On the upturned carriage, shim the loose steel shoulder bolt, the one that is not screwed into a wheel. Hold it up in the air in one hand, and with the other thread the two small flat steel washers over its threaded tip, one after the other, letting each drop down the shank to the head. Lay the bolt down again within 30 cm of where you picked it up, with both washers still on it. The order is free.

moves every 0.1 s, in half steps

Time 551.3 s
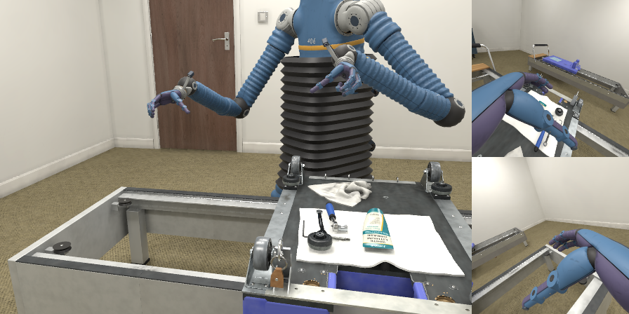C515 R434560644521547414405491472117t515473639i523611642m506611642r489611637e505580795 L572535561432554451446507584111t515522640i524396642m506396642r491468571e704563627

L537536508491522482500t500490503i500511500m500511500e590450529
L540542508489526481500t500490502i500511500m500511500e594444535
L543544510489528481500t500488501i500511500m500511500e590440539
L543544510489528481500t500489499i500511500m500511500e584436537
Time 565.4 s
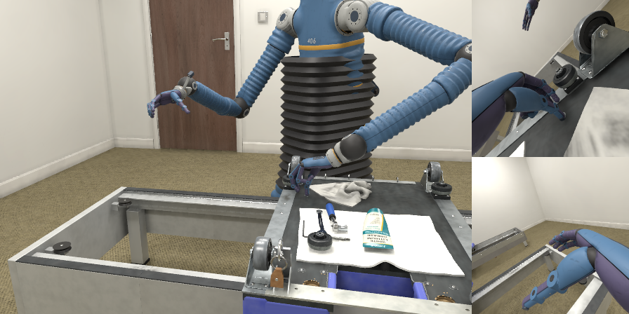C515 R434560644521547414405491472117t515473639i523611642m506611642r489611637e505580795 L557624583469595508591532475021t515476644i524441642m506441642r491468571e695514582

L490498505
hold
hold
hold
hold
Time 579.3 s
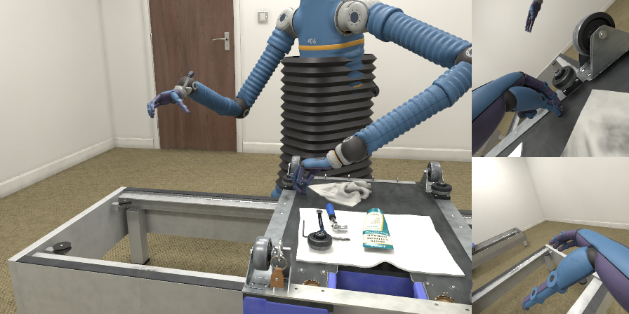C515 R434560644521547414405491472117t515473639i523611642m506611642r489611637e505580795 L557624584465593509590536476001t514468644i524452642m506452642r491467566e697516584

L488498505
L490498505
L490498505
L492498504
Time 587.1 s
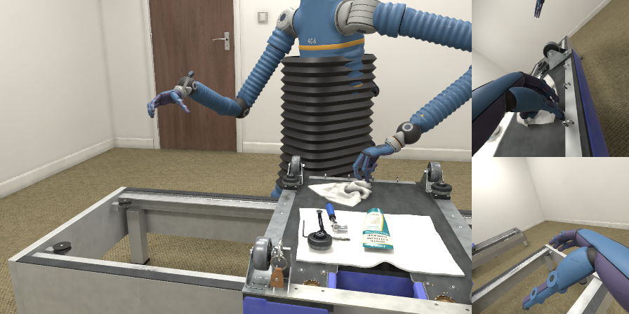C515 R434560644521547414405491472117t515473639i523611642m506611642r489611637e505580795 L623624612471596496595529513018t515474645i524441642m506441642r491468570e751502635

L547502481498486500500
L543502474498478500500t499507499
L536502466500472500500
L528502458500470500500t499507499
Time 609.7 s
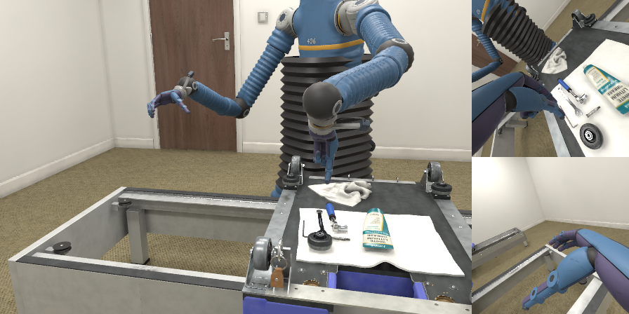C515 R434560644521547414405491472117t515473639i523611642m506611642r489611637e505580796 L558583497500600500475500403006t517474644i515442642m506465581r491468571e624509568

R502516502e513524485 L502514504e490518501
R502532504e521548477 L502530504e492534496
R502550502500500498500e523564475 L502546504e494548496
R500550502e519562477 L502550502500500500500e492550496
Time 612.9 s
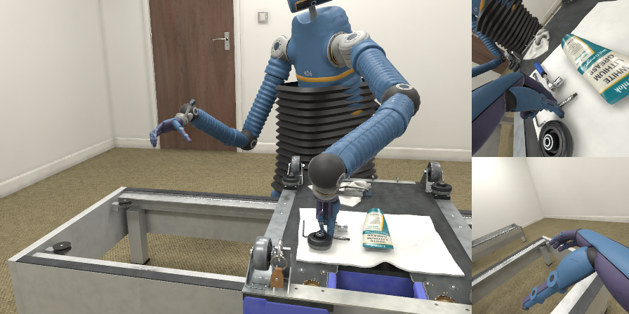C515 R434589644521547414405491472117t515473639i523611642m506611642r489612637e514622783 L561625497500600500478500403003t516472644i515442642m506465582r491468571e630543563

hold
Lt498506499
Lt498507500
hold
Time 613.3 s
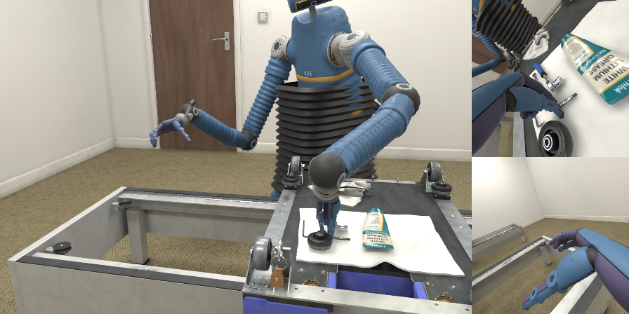C515 R434590644521547414405491472117t515473639i523611642m506611642r489612637e514622783 L561625497500600500478500403004t516472644i515442642m506465581r491468571e630543563

Lt497508500
Lt498501500i499501500
L500506502496500500500t499496499i500504500
L500506504492500500500
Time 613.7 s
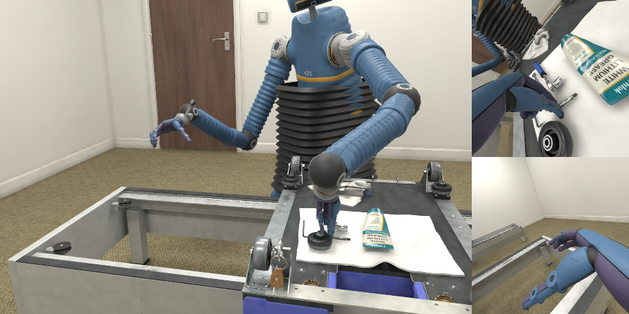C515 R434590644521547414405491472117t515473639i523611642m506611642r489612637e514622783 L561625497500600499478499403003t515472644i515442642m506465581r491468571e631543563

Lt499495499i500505500
L500504504t499500500i500505500
Li500505500
Lt499496500i500503499m501501498r500500499
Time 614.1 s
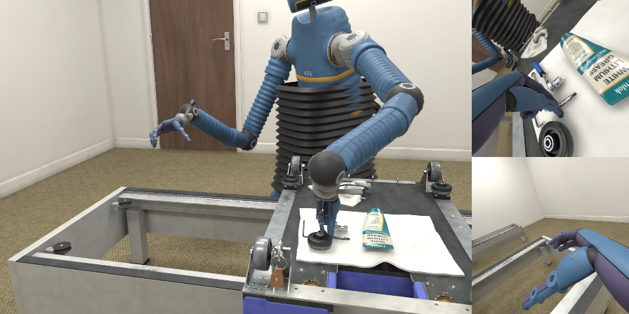C515 R434590644521547414405491472117t515473639i523611642m506611642r489612637e514622783 L561625497500600496478496403001t515471644i515445643m506465581r491468571e632543562

Lm501501497r500500498
L500504502500500504500m500500496r500499497
L502500502500500506500i500503499m500500496r500499497
L504498502501500510500
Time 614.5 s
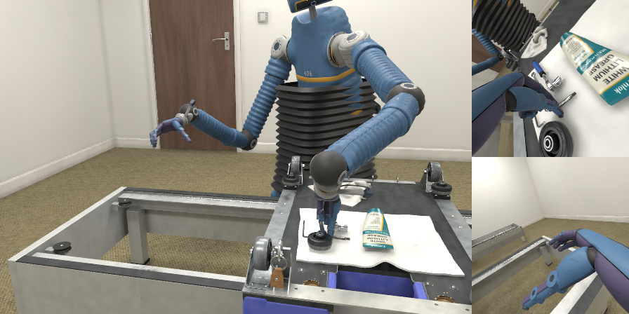C515 R434590644521547414405491472117t515473639i523611642m506611642r489612637e514622783 L561625497497600497478496403000t515470644i515445642m506465579r491468568e634543562

L504496502503500514500m500501496
L506492502505500518500r500500499
L506488502505500520500
L502488504503506516500
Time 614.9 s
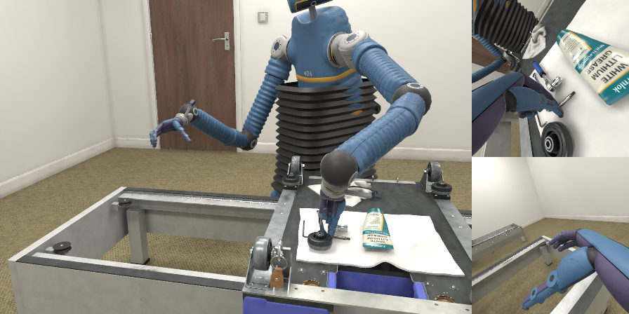C515 R434590644521547414405491472117t515473639i523611642m506611642r489612637e514622783 L562624497486599500478496402000t516470644i515446642m506465578r491467566e639542563

L498488508503512512500
L493490512502516508500
L491494515500520504500
L489496515500522500500
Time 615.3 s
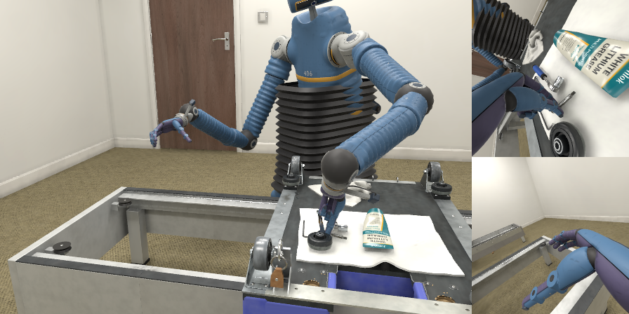C515 R434589644521547414405491472117t515473639i523611642m506611642r489612637e514622783 L560623499480598503467496406000t516469644i515446642m506465578r491468566e640542563

L487496515500522500500
L485496519500522498500
L485496521498520498500
L483496521496518494500
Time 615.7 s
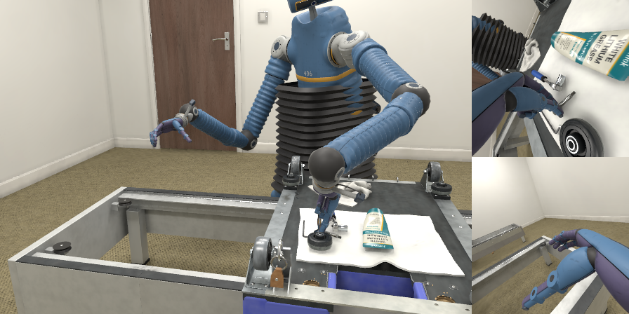C515 R434590644521547414405491472117t515473639i523611642m506611642r489612637e514622783 L557623502481598506452496412000t516469644i515446642m506465578r491468566e637542562

L483496521493516488500
L481496521493516488500
L483496519491514488500
L487498517491510486500
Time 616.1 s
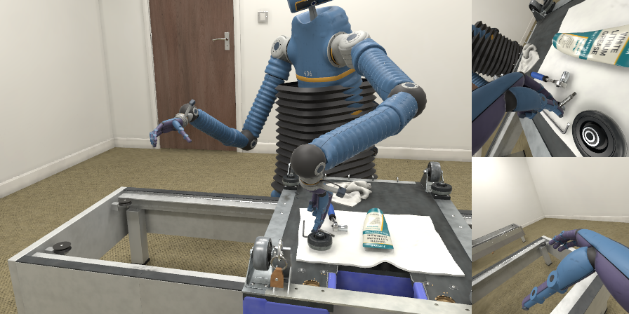C515 R434590644521547414405491472117t515473639i523611642m506611642r489612637e514622783 L554623506490599502442496419000t516470644i515446642m506465578r491468566e634542562

L491500513491506486500
L494502508491502488500
L496502504491500490500
L498502504494500492500
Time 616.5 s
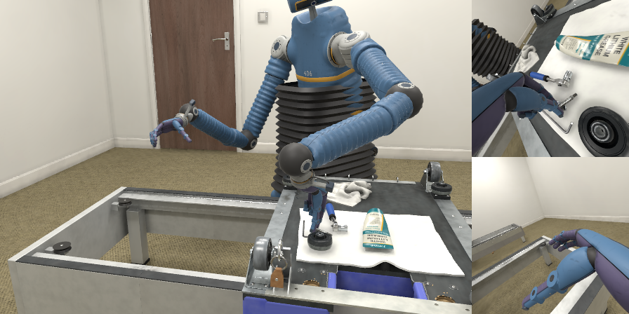C515 R434590644521547414405491472117t515473639i523611642m506611642r489612637e514622783 L553623507498600496440496420000t516470644i515447642m506465578r491468566e631542562

Le484500499
L500504502498500498500
hold
L502502502500500500500
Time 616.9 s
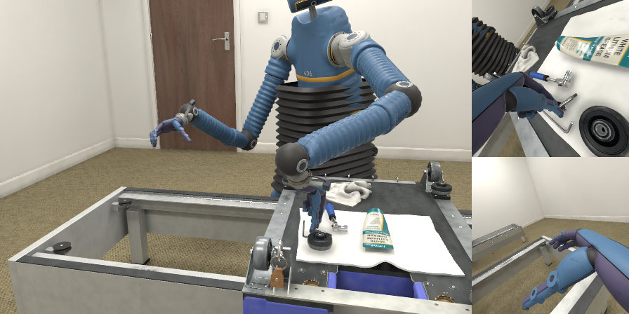C515 R434590644521547414405491472117t515473639i523611642m506611642r489612637e514622783 L553623508501600494439496421000t516470644i515447641m506465578r491468566e630541562

Lt500496500i500500501
hold
hold
L502500502
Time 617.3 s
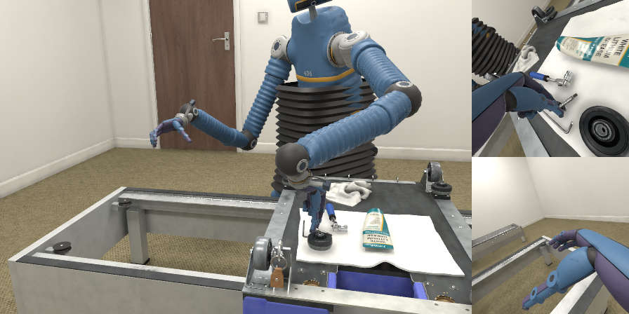C515 R434590644521547414405491472117t515473639i523611642m506611642r489612637e514622783 L553623508501600495439496421000t516470644i515448641m506465578r491468566e630541562

L500498502
L500494500
L502492500
L502490502
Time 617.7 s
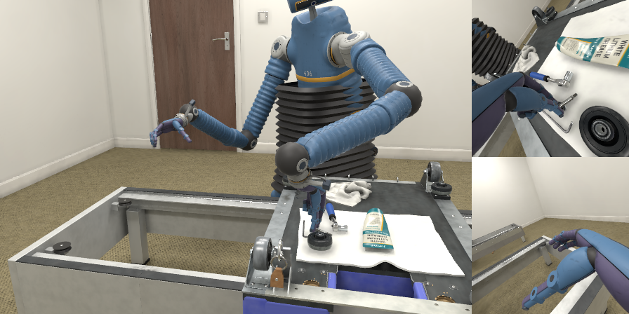C515 R434590644521547414405491472117t515473639i523611642m506611642r489612637e514622783 L553623507501600495439496421000t516470644i515446642m506465578r491468566e631541562

L502490502
L500490502
hold
hold
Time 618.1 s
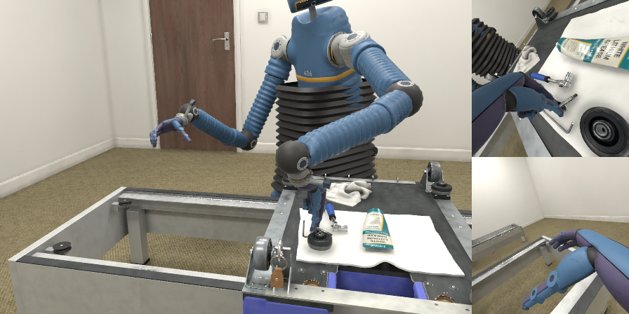C515 R434589644521547414405491472117t515473639i523611642m506611642r489612637e514622783 L553622508501600495439496421000t516469644i515446643m506465578r491468566e631541562

hold
L498496502500494500500
L496496502500488500500t498496500i500502499
L496496502500484500500
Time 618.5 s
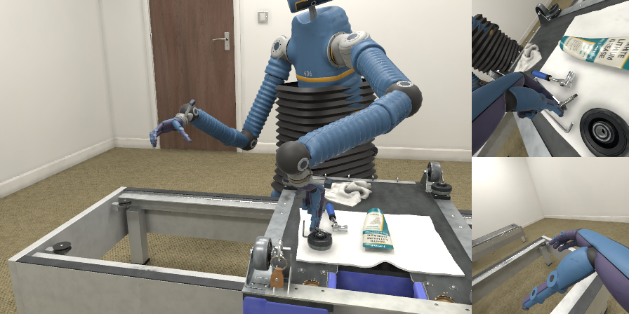C515 R434590644521547414405491472117t515473639i523611642m506611642r489612637e514622783 L552622508501600495444496417000t516469644i515446643m506465578r491468566e631541562

L494494502500480500500
L492494504500476500500
L492494504500474500500
L492496502500474500500
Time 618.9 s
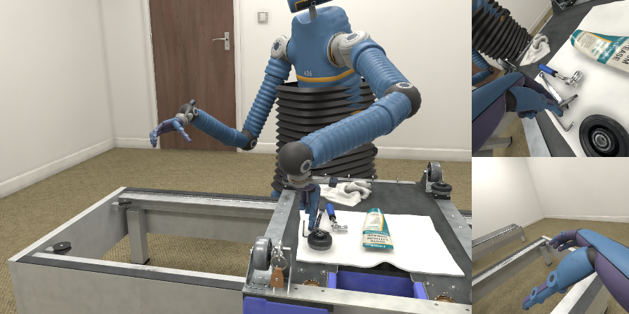C515 R434590644521547414405491472117t515473639i523611642m506611642r489612637e514622783 L551622508502600495460497409000t516468644i515445643m506465578r491468566e630542562

L492494502500476500500
L494494502498478500500
L496496502498482500500
L496496502500486502500
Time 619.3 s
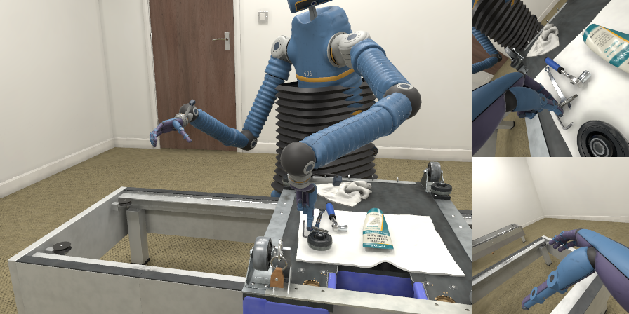C515 R434590644521547414405491472117t515473639i523611642m506611642r489612637e514622783 L549622508503600495474496404000t516468644i515445643m506465578r491468566e630543562

L496494502500488502500
L500494502
L500496502
L500500502
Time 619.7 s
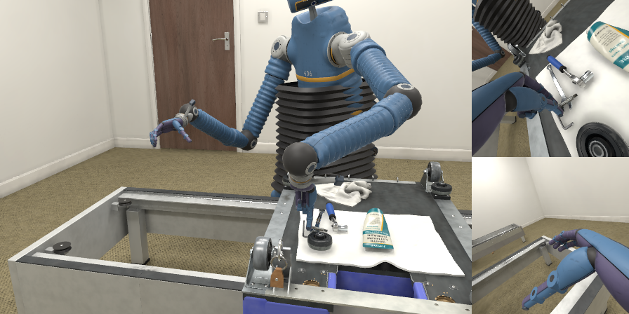C515 R434590644521547414405491472117t515473639i523611642m506611642r489612637e514622783 L549622508503600495478496403000t516468644i515445643m506465578r491468566e631543563

L500502502
L500502502
L500500502
L502500502
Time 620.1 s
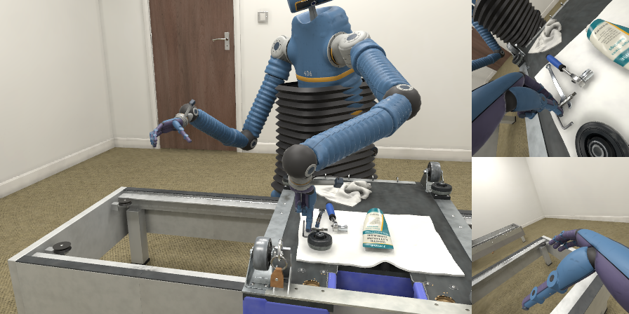C515 R434590644521547414405491472117t515473639i523611642m506611642r489612637e514622783 L549623508503600495478496403000t516468644i515445643m506465578r491468566e630544563

hold
hold
L500496502
hold
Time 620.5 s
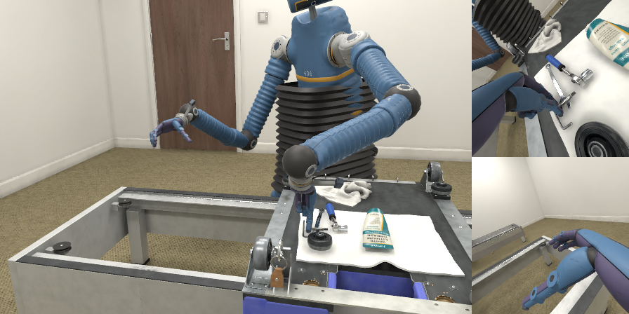C515 R434590644521547414405491472117t515473639i523611642m506611642r489612637e514622783 L549624508503600495478496403000t516468644i515445643m506465578r491468566e630544563

hold
Lt499498500
Lt500499500i500501500m500500499
L500494502t500501500i500499500m500500499
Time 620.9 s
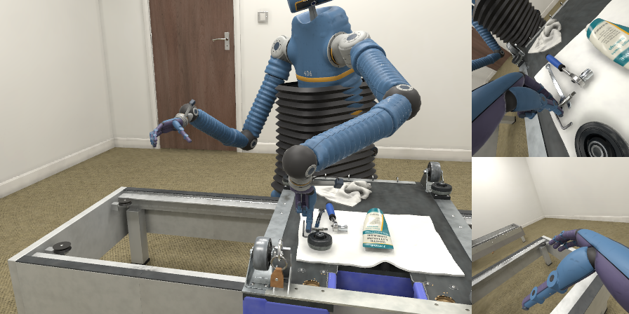C515 R434590644521547414405491472117t515473639i523611642m506611642r489612637e514622783 L549624508503600495478496403000t516469644i515445643m506465578r491468566e630544563

Lm500500499
Lt499501500i500499500m500500499
Lt499502500i500499500
Lt499504501i500496500
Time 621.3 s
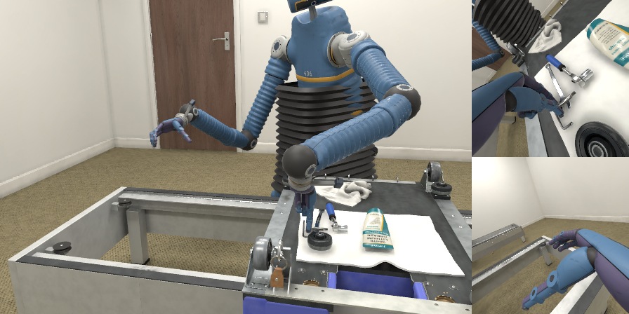C515 R434590644521547414405491472117t515473639i523611642m506611642r489612637e514622783 L549623508503600495478496403001t516470644i515444643m506465578r491468566e630544563

Lm500500499
Li500498500
Lm500500499
Lt499503499m500500501r500501502
Lm500500502r500501503
Lt499503498r500501504
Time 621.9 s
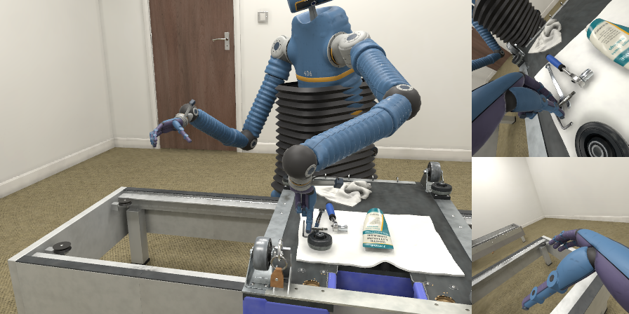C515 R434590644521547414405491472117t515473639i523611642m506611642r489612637e514622783 L549623508503600495478496403005t516474645i515441643m506466580r491468568e630544563

Lm500500501
Lm500500501
Li500501499
L502498502
L500500504
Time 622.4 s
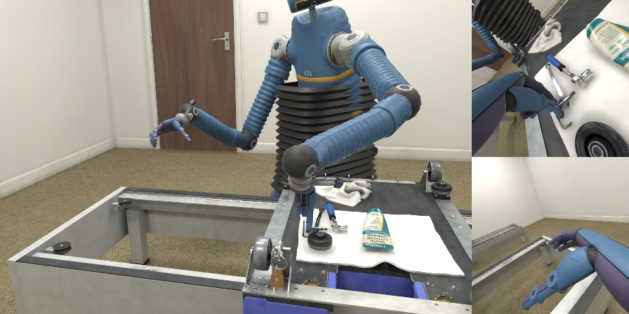C515 R434590644521547414405491472117t515473639i523611642m506611642r489612637e514622783 L549624508503600495478496403004t516472644i516441642m506466581r491469570e630544563

L500500504
L500500504
Lt498504499
Lt498505499
